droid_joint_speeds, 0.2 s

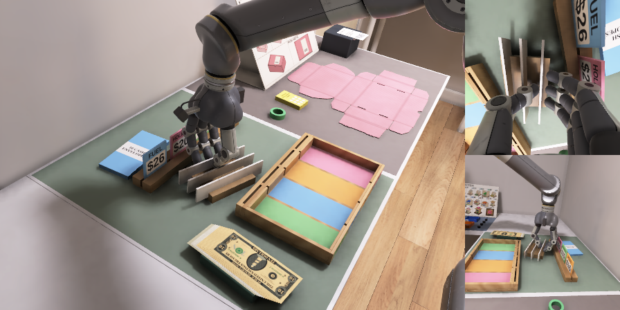R joints 21 37 14 85 -29 70 0, 667 -117 48, 0 0 -100, 92 -39 0, 11, tips 0 -18 176, 30 16 178, 0 16 178, -30 16 178. Torso joints 598. Camera 330 522 602, 33 -73 -60, -87 -48 10

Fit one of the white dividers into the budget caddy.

[0.00, 0.00, 0.00, 0.00, 0.00, 0.00, 0.00, 0.96, 0.000, 0.020, 0.001, 0.000, -0.027, -0.001, 0.000, -0.027, -0.001, 0.000, -0.027, -0.001, 0.000]
